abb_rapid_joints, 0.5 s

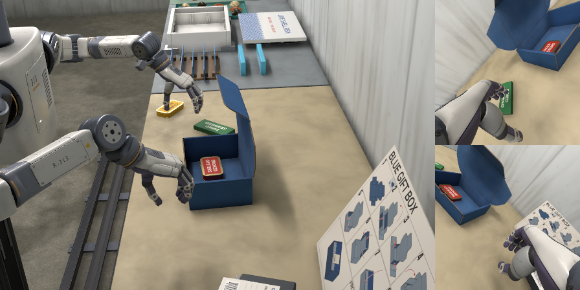R joints 66 84 -64 136 66 -58 37, 448 -271 172, 8 3 -100, 94 34 9, 32, tips 15 23 124, 21 71 125, 4 71 125, -12 71 121, -27 73 109. L joints -12 71 10 126 63 -63 17, 445 353 93, 0 -1 -100, -96 28 -1, 86, tips 15 4 124, 21 -98 125, 4 -97 126, -12 -98 122, -28 -98 105. Torso joints 651. Base. Camera 565 -1289 843, -1 88 -48, 100 -2 -4
T_ROB_R: MoveAbsJ [66.3,84.2,-63.9,135.5,66.4,-57.9,37.1], vmax, fine, tool0;
T_ROB_R: g_MoveTo 32.3;
T_ROB_R: Set_thumb [14.9,23.3,124.1];
T_ROB_R: Set_index [21.2,70.5,125.4];
T_ROB_R: Set_middle [4.0,70.7,125.3];
T_ROB_R: Set_ring [-12.4,71.2,121.4];
T_ROB_R: Set_little [-27.2,73.4,109.2];
T_ROB_L: MoveAbsJ [-11.5,70.8,10.0,126.4,63.3,-63.3,17.2], vmax, fine, tool0;
T_ROB_L: g_MoveTo 85.8;
T_ROB_L: Set_thumb [14.9,3.6,124.5];
T_ROB_L: Set_index [21.1,-97.6,125.4];
T_ROB_L: Set_middle [3.7,-97.0,125.7];
T_ROB_L: Set_ring [-12.4,-97.7,121.8];
T_ROB_L: Set_little [-27.5,-98.4,105.5];
Set_torso [651.1];
Set_base [0.0,0.0,0.0];

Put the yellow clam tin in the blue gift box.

T_ROB_R: MoveAbsJ [66.3,84.1,-63.9,135.5,66.3,-58.0,37.1], vmax, fine, tool0;
T_ROB_R: g_MoveTo 32.1;
T_ROB_R: Set_thumb [15.3,23.8,124.1];
T_ROB_R: Set_middle [4.0,70.2,125.1];
T_ROB_R: Set_ring [-12.3,70.6,121.3];
T_ROB_R: Set_little [-27.1,72.9,109.2];
T_ROB_L: MoveAbsJ [-30.1,58.9,41.3,110.4,84.1,-72.3,-28.5], vmax, fine, tool0;
T_ROB_L: g_MoveTo 86.0;
T_ROB_L: Set_thumb [14.9,4.2,124.5];
T_ROB_L: Set_index [21.1,-97.5,125.4];
T_ROB_L: Set_middle [3.7,-97.2,125.7];
T_ROB_L: Set_ring [-12.4,-97.9,121.8];
T_ROB_L: Set_little [-27.6,-98.6,105.6];
Set_base [0.0,0.1,0.0];
